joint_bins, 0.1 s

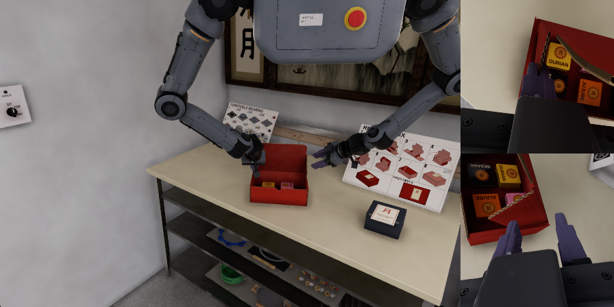R joints 31 45 -102 86 21 -2 10, 390 -121 984, 53 63 -57, 82 -22 52, 46. L joints 14 35 -83 89 33 -42 57, 385 142 956, 66 -7 -74, -7 -100 3, 2. Torso joints 758. Base. Camera -827 181 1533, 92 5 -39, 5 -100 -2

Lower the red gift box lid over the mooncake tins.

128 121 129 122 126 127 126 124 128 128 128 128 128 128 128 0 128 128 128 128
